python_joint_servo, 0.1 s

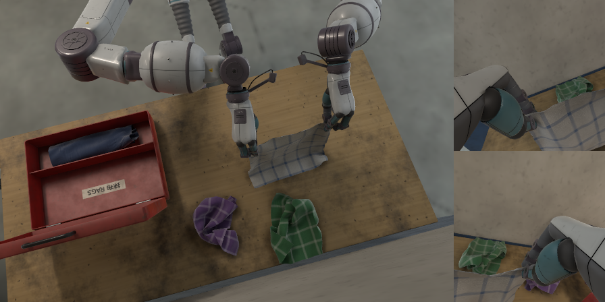R joints 141 33 -95 102 49 -83 100, 885 -51 1031, 34 11 -94, 87 -42 27, 0, tips 23 51 154, 29 66 155, 7 58 153. L joints 110 46 -52 104 47 -77 53, 883 199 1029, 28 -15 -95, -96 -6 -27, 0, tips 21 -48 153, 30 -63 155, 5 -58 153. Torso joints 278. Base. Camera 1165 -187 2020, -29 6 -96, 30 95 -4
right.servo_j([2.459, 0.578, -1.651, 1.778, 0.857, -1.441, 1.747])
right.gripper.move(0.000)
right.move_thumb(0.023, 0.051, 0.154)
right.move_index(0.029, 0.066, 0.155)
right.move_middle(0.007, 0.058, 0.153)
left.servo_j([1.913, 0.808, -0.911, 1.818, 0.827, -1.350, 0.928])
left.gripper.move(0.000)
left.move_thumb(0.021, -0.048, 0.153)
left.move_index(0.030, -0.063, 0.155)
left.move_middle(0.005, -0.058, 0.153)
torso.move(0.278)
base.move(0.000, 0.000, 0.000)

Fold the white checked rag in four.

right.servo_j([2.446, 0.595, -1.675, 1.856, 0.814, -1.469, 1.804])
right.move_thumb(0.025, 0.084, 0.139)
right.move_index(0.029, 0.041, 0.145)
right.move_middle(0.007, 0.050, 0.148)
left.servo_j([1.857, 0.853, -0.907, 1.904, 0.794, -1.330, 0.977])
left.move_thumb(0.026, -0.079, 0.139)
left.move_index(0.028, -0.039, 0.144)
left.move_middle(0.007, -0.051, 0.149)
torso.move(0.281)
